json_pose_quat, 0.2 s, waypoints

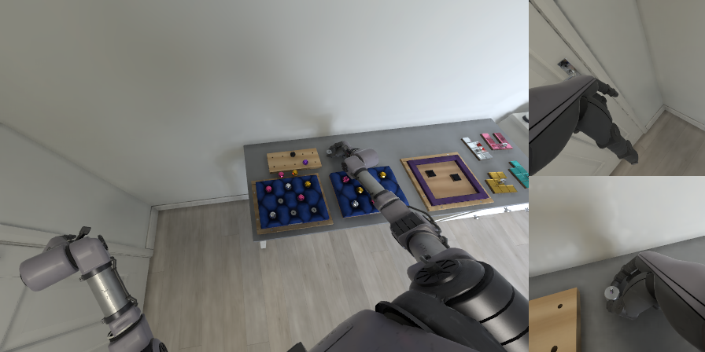R 494 -602 15, 46 36 -81, 53 -85 -8, 12, tips 15 28 124, 22 65 126, 5 44 65, -12 41 58, -27 39 53. L 575 428 168, 15 -3 -99, -71 -70 -9, 71, tips 15 12 123, 26 -106 124, 5 -43 77, -11 -39 69, -27 -36 63. Base. Camera 214 -33 802, 39 -24 -89, -52 -85 0
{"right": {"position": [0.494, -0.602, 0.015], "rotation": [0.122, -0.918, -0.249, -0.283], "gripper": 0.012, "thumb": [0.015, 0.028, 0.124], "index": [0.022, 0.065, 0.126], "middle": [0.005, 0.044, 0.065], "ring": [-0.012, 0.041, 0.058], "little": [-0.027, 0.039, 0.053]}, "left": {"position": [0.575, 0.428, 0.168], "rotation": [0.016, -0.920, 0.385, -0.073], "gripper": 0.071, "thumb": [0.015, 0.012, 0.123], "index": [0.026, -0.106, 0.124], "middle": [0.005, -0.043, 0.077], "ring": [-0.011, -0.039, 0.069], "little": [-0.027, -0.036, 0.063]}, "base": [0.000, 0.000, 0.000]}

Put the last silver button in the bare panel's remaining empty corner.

{"right": {"position": [0.494, -0.602, 0.026], "gripper": 0.000, "thumb": [0.015, 0.035, 0.123], "index": [0.021, 0.058, 0.124], "middle": [0.005, 0.045, 0.064], "ring": [-0.011, 0.041, 0.058]}, "left": {"position": [0.575, 0.428, 0.169], "index": [0.026, -0.104, 0.124], "middle": [0.005, -0.044, 0.074], "ring": [-0.011, -0.040, 0.066], "little": [-0.027, -0.037, 0.061]}}
